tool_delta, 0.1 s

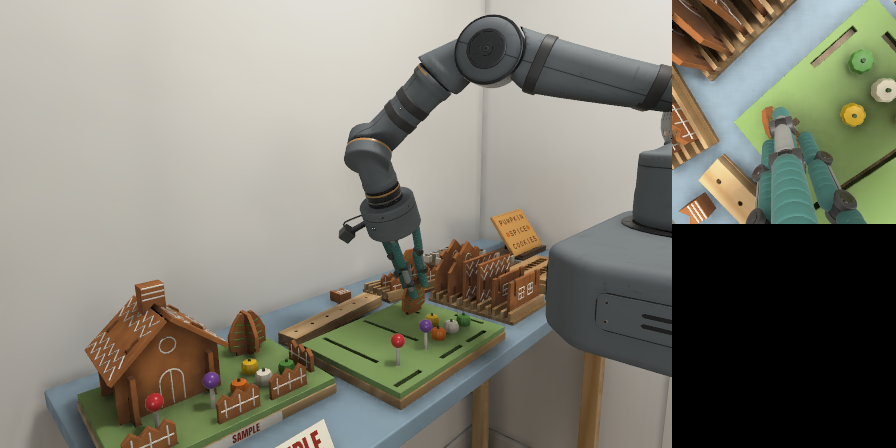R 143 297 856, 30 91 27, 69 -1 -72, 28. Base. Camera 381, -1 19 98, 100 4 0

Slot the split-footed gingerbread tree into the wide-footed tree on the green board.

R504498470501500498500 B500500500
